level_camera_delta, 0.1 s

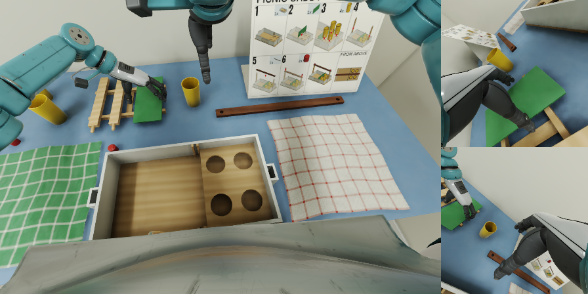R -32 240 345, 0 100 0, -8 0 100, 96, tips 15 -12 123, 21 106 124, 4 106 125. L -258 454 432, 0 100 0, -99 0 -14, 96, tips 15 12 123, 21 -106 124, 4 -106 125. Base. Camera 489, 0 88 47, 100 0 0

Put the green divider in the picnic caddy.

L500502500
